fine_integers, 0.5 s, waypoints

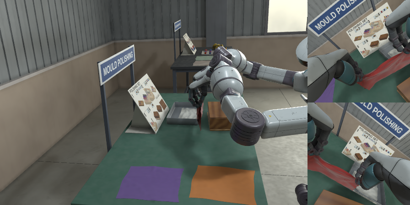R 745 -193 201, 1 0 -100, 100 -1 1, 0, tips 22 51 152, 29 68 154, 6 66 153. L 750 -4 201, 1 0 -100, -100 1 -1, 0, tips 20 -51 154, 32 -58 154, 6 -60 154. Base. Camera 627 1549 733, 22 -92 -31, -98 -21 -6
74513,-19327,20142,22230,22072,36,0,2166,5097,15169,2934,6788,15398,563,6558,15273,74984,-449,20068,-22059,22309,-76,0,2049,-5053,15354,3239,-5834,15358,631,-6032,15417,0,0,0

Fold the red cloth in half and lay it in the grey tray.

74594,-21665,20169,22230,22041,0,0,2422,6929,14450,2920,5430,14872,600,6155,15082,74961,-2682,20051,-22058,22328,-125,0,2371,-7600,14298,2895,-4653,14825,646,-5309,15038,5,4,-2
